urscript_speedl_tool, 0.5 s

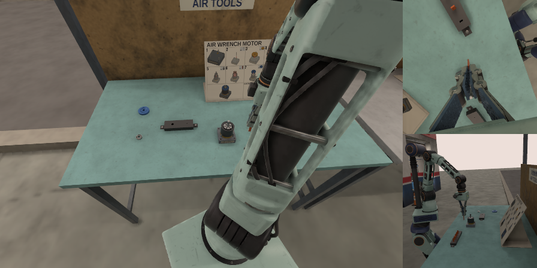R 195 484 451, -6 100 1, -18 0 -98, 2. Camera 624, 0 78 63, 100 0 0

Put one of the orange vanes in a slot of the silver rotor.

speedl(in_tool([-0.094, 0.000, -0.017, -0.07, 0.00, -1.27]), a=5)
rq_move(254)
